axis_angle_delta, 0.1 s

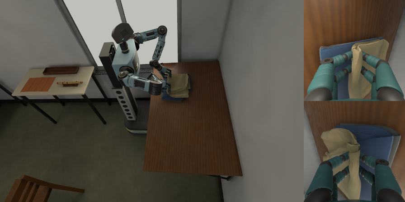R 389 -105 65, 62 -1 -79, -79 1 -62, 7, tips 19 -13 129, 19 10 129, -19 11 129, -19 -12 130. L 391 74 64, 61 0 -79, 79 0 61, 5, tips 18 13 130, 19 -8 128, -19 -9 128, -19 13 130. Base. Camera 487 -1120 1326, -16 57 -81, 99 9 -13

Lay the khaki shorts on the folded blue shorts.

right position: -0.3 0.0 -0.5; gripper: 0.0; thumb: 0.0 1.9 -1.0; index: 0.0 -2.7 -1.7; middle: 0.0 -2.9 -1.8; ring: 0.0 2.9 -1.8
left position: -0.2 0.1 -0.5; gripper: 0.0; thumb: 0.0 -2.0 -1.0; index: 0.0 2.5 -1.6; middle: 0.0 2.5 -1.6; ring: 0.0 -3.1 -1.9
base: 0.0 0.0 0.0
